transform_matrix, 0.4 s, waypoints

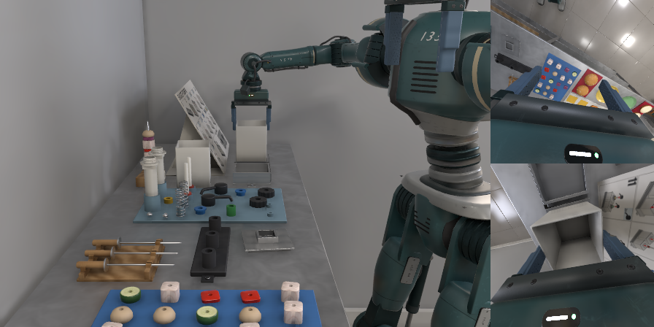R 308 -591 1017, -1 -2 -100, 96 -28 0, 100. L 351 348 1294, 0 0 -100, 0 100 0, 110. Base. Camera 763 942 1341, -26 -93 -27, -96 27 0
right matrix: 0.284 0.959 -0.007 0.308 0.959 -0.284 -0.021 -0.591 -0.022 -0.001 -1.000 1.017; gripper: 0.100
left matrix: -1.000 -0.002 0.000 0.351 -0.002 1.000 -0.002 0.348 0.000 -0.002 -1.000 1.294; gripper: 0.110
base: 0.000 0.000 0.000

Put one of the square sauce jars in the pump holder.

right matrix: 0.285 0.958 -0.003 0.308 0.958 -0.285 -0.020 -0.592 -0.020 0.003 -1.000 1.011; gripper: 0.094
left matrix: -1.000 -0.003 0.000 0.351 -0.003 1.000 -0.002 0.347 0.000 -0.002 -1.000 1.294
